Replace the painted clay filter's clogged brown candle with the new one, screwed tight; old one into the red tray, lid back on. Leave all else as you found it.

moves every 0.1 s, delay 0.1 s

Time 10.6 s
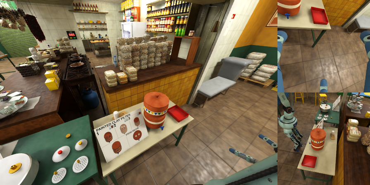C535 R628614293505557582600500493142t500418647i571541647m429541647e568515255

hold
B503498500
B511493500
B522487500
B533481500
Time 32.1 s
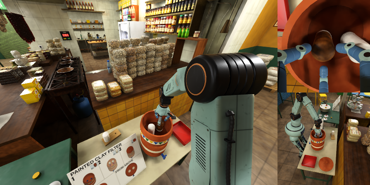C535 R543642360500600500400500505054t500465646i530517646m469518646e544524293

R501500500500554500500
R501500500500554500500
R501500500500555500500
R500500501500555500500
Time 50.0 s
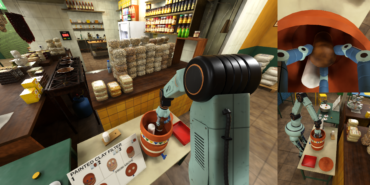C535 R544645359500600500540500408044t500469646i525515645m475515646e544525295

R501499500500446500500
R501499500500445500500
R500499500500445500500
R500499500500445501500
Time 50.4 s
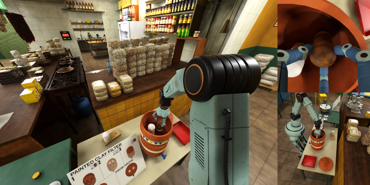C535 R544645359500600500593500464044t500469646i525515645m475515646e544525295

R500499500500446501500i471481483m530480482
R500499500500445500500
R500499500500446500500
R500499500500445500500
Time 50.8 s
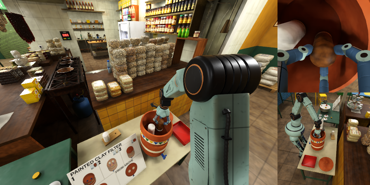C535 R544645360500600500590500545044t500469646i525515645m475515646e544525295

R500499500500446500500
R500499500500446501500
R500499500499446501500
R500499500499445500500
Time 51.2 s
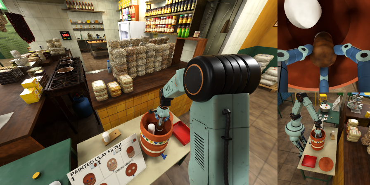C535 R544645360500600500528500596044t500469646i525515645m475515646e544525295

R500499500500445500500
R500499500500446500500
R500499500500446500500m530479482
R500499500500444500500
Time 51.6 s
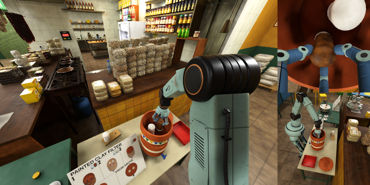C535 R543645360500600500448500586044t500469646i525515645m475515646e544525295

R500499500500445500500
R500499500499445500500
R500499500499446500500
R500499500500446500500
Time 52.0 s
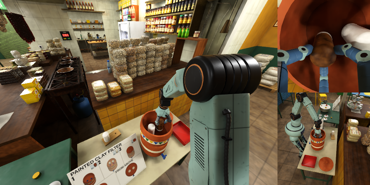C535 R543645360500600500402500518044t500469646i525515645m475515646e544525295

R500499499500445500500
R500499500500447500500
R501499500500445500500
R501499500500447500500
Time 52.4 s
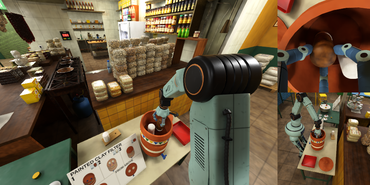C535 R543645359500600500420500440044t500469646i525515645m475515646e544525295

R500499500500456500500
R500499500500467500500t500521492i478484489m523483488
R500499500500482500500t500507498i492494497m508494497
Rt500499500i501500500m499500500
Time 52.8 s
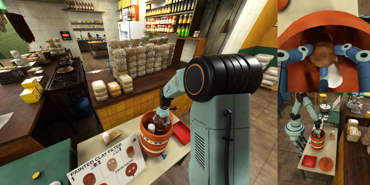C535 R543645359500600500474500403044t500469646i525515645m475515646e544525295

Rt500497500i502502500m497501500
Rt500497500i502502500m498501500
hold
Rt500500499
Rt500501500i502500500m498501500
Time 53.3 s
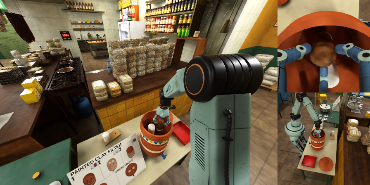C535 R543645359500600500479500402051t500465646i528517646m472517646e544525295

R500500500500502500500t500500501i502501500
R500496500500512500500t500499500i502501500m498501500
R500491500500526500500t500499500i502501500
R500491500500539500500
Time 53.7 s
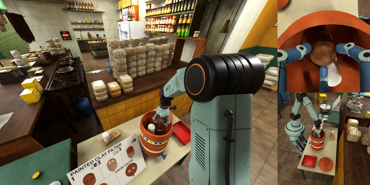C535 R543643359500600500466500406054t500465647i530518646m470518646e544525294

R499493500500549500500
R499496501500554500500
R500499501499554500500
R500500501499554500500
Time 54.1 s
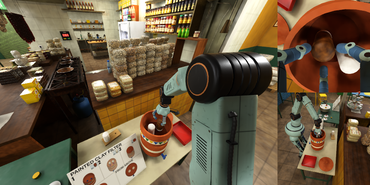C535 R543641359500600500411500454055t500464646i531518646m470518646e544524292

R500500501500554499500
R500500500500555499500
R500500500500554500500
R500500500500553500500
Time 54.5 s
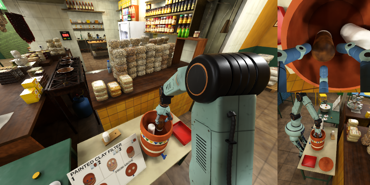C535 R543641360500600500406500535055t500464646i531518646m470518646e544524293

R501500501500554500500
R501500501500555500500
R501500500500555500500
R500500500500555500500
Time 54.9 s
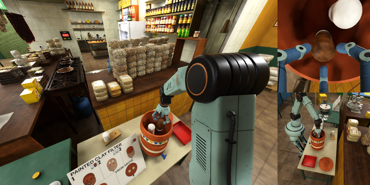C535 R543641360500600500461500592055t500464646i531518646m470518646e544524293

R500500500500555500500
R501500500500555500500
R501500500500555499500
R500500499500553499500
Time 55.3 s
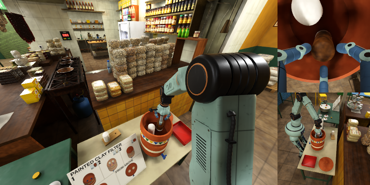C535 R544641360500600500543500590055t500464646i531518646m470518646e544524293

R500500499500554500500
R501500499500554500500
R501500500500554500500
R500500500501554500500
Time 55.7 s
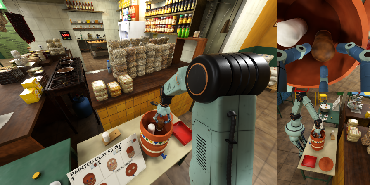C535 R544641360500600500595500530055t500464646i531518646m470518646e544524293

R500500499500555499500
R499500499500554499500
R499500500500554500500
R500502499500555500500
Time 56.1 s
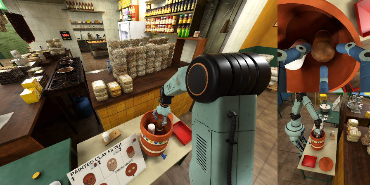C535 R544641359500600500586500449055t500464646i531518646m470518646e544524293

R500506499500553500500
R499508500500545499500
R499508500500533499500t500505500i497498500m504498500
R500506500500518500500
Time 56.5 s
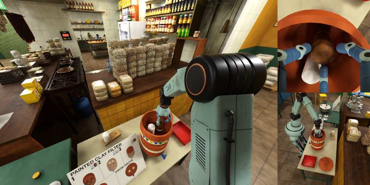C535 R543643359500600500531500405055t500465646i531518646m470518646e544524294

R500504500m504498500
Rt500499500i497498500m504498500
Ri497498501m499500500
Ri500500501
Rt500512497i489494496m512493496
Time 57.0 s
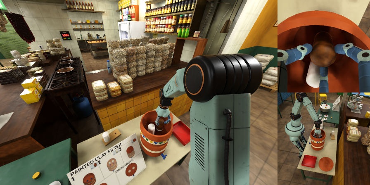C535 R543645359500600500522500402049t500466647i527516647m473516647e544525295

R500500500500498500500t500522492i477487488m525486488
R500500500500488500500t500529488i468482481m533481481
R501500500500476500500
R501499500500463500500t500527488i470482482
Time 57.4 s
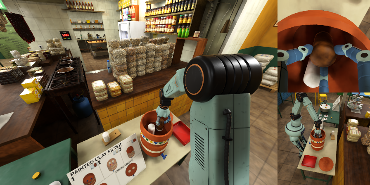C535 R544645359500600500534500406044t500469646i525515646m475515646e544525295

R501499500500453500500
R501499500500449500500
R501499500500448500500
R501499501500449500500
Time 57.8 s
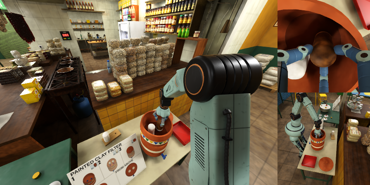C535 R544645359500600500586500450044t500469646i525515646m475515646e544525295

R500498501500448501500
R500498501500448501500
R500497501500449500500
R500497501500448500500
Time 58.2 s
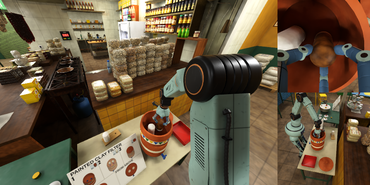C535 R544645360500600500597500525044t500469646i525515646m475515646e544525295

R500497501500450500500
R500498500500458500500
R500500499500469500500
R500500500500484501500
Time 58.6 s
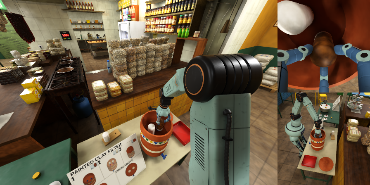C535 R544644360500600500559500581044t500469646i525515646m475515646e544525295

R500499500
R500499500500499500500i471481483
hold
R500499500
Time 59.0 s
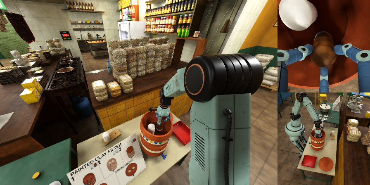C535 R544644360500600500551500586044t500469646i525515646m475515646e544525295

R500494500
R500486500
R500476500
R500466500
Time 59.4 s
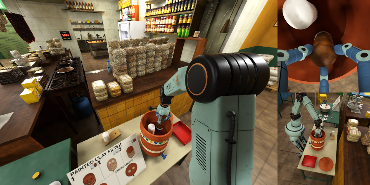C535 R544640360500600500551500586044t500469646i525515646m476516646e544524293

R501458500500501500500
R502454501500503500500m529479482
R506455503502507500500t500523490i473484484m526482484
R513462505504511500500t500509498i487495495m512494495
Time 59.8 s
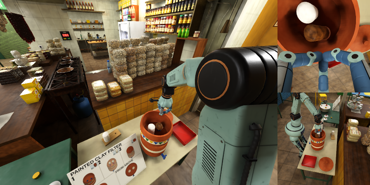C535 R544621360500600501554499584000t500490638i507501636m496501635e544520284

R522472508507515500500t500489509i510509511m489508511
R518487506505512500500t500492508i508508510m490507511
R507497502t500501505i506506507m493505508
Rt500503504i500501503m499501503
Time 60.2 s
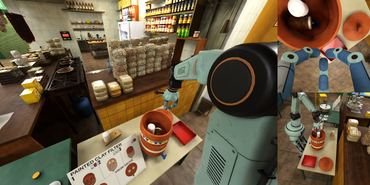C535 R551611363500600508568494573015t500483646i513507645m488507645e546517278

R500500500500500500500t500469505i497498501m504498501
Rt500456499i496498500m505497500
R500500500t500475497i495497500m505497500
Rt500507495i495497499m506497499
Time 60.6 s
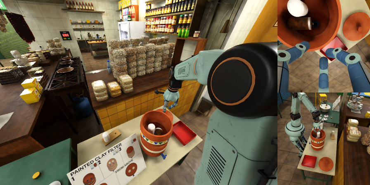C535 R551611363500600508568494573031t500453650i511506647m491505647e546517277

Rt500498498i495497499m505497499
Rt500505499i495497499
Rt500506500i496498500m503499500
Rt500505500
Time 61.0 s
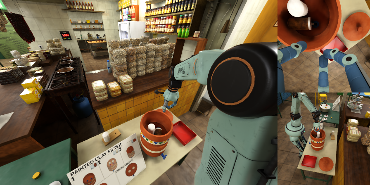C535 R551611363500600508568494573022t500457647i507503647m494503647e546517277

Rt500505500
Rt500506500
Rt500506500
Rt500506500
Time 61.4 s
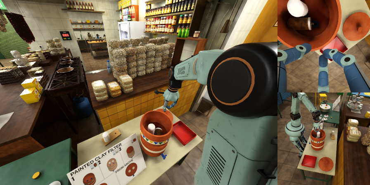C535 R551611363500600508568494573016t500466647i507503648m494503648e546517277

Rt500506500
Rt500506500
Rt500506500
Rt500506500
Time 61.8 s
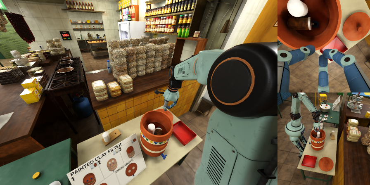C535 R551611363500600508568494573011t500473647i507503648m494503648e546517277

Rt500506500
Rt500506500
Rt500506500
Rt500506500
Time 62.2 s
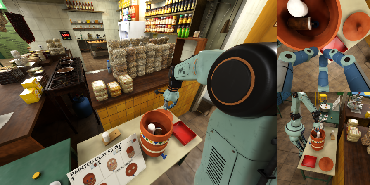C535 R551611363500600508568494573007t500481647i507503648m494503648e546517277

Rt500505500i501501499m499502499
R499501499t500491500i515510499m484510499
R498502497t500478500i524515499m480513499
R496504495499500500500t500477499i526516499m473516499
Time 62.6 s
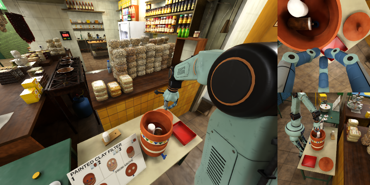C535 R551612362500600508568494573017t500480647i513507647m487507647e546517277

R493507493498500500500t500483500
R491509491498500500500t500492500
R490511488498500500500t500497500i504502500
R489511488498501500500
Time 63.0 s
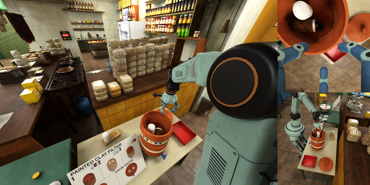C535 R548615359500600506568496573064t500459647i534520646m465520646e545517277

R489511488498501500500
R489511488497500500500
R489511488
R490511489498500501500
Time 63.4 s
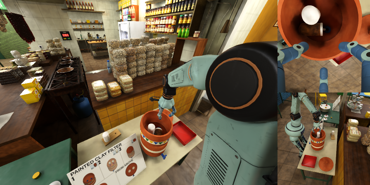C535 R543620353501600502568498573066t500459647i535520647m464521646e544517276

R491511489
R493512491499500500500
R494512494499500500500
R495511495
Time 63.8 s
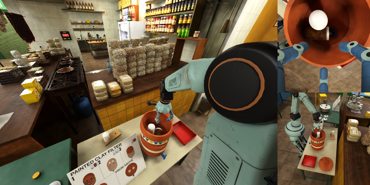C535 R539625349500600500568500573066t500459647i535520647m464521646e544517276

R496511495
R496511495
R497510496
R498507497
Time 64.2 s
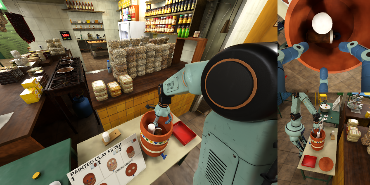C535 R537630347500600500569500573066t500459647i535520647m464521646e543517277

R498505498
hold
hold
hold
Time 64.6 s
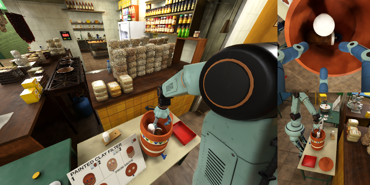C535 R537632346500600500569500573066t500459647i535520647m464521646e543518278

R500504500t500492500i508504500m493504500
R500510500t500491500
R500516501
R500520501i503502500
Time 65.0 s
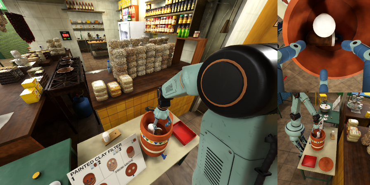C535 R537635346500600500569500573079t500452647i541523647m459524646e543518279

R499522501
R499522501
R500521500
R500520500
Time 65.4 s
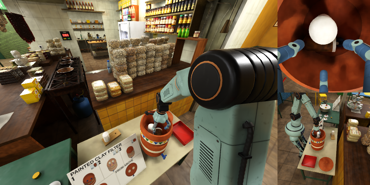C535 R536645347500600500569500573083t500450647i543525647m458524646e542521286

R500518500
R500518499
R500517499
R500517500
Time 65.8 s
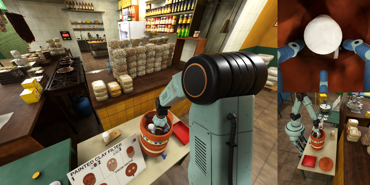C535 R536653347500600500569500573083t500450647i543525647m458524646e541523291

R500513500
R500508500
R500504500
hold
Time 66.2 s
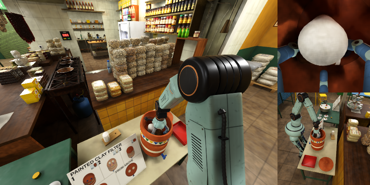C535 R536658347500600500569500573083t500450647i543525647m458524646e541526296

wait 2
R500501500
R500503500
R500505500
R500506500
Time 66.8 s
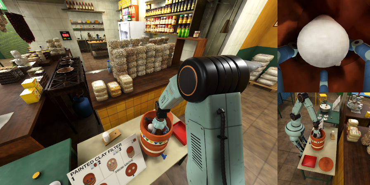C535 R536659347500600500569500573083t500450647i543525647m458524646e541526296

R500506500
R500505500
R500505500
R500506499
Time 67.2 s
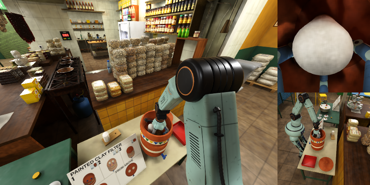C535 R536661347500600500569500573083t500450647i543525647m458524646e540527298

R500506499
R499505499
R499505499
R500504500
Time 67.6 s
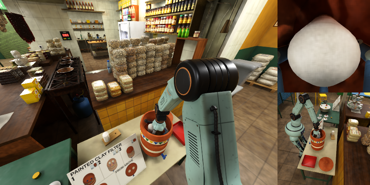C535 R536664346500600500569500573083t500450647i543525647m458524646e540528300

hold
R500501500
hold
hold
Rt500505500i496498500m504497500
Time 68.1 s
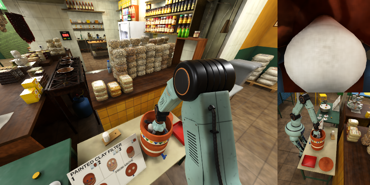C535 R536665346500600500569500573083t500450647i543525647m458524646e540529301

R500500499
Rt500505500i496498500m504498500
Rt500505500i496498500m504498500
Rt500505500i496497500m504498500
Rt500505500i496497500m500500501
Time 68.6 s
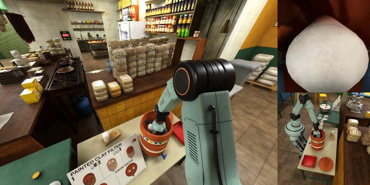C535 R536665346500600500569500573073t500456647i539523647m461522646e540529301

Rt500505500i500500499
Rt500505499i493497499m508496499
Rt500515496i480489494m522487494
Rt500524491i469482487m534480486
